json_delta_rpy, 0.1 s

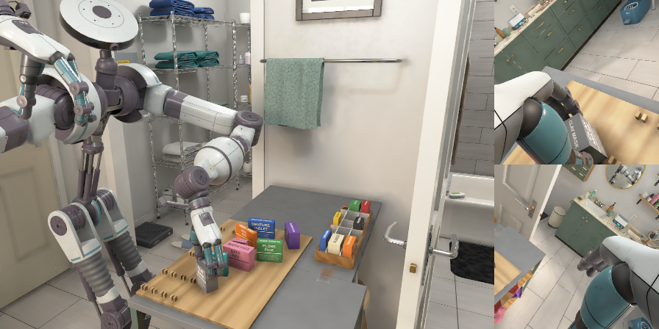R 405 -563 1390, 0 0 -100, 100 0 0, 119, tips 21 -14 152, 30 130 154, 6 130 155. L 541 -246 896, 0 0 -100, -79 61 0, 54, tips 22 -19 153, 33 -93 155, 9 -93 154. Base. Camera 951 -1081 1490, -31 90 -29, 95 32 -1

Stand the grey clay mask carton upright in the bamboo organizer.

{"left": {"position": {"x": -0.1, "y": 0.0, "z": 10.1}, "grip": 0.32}}
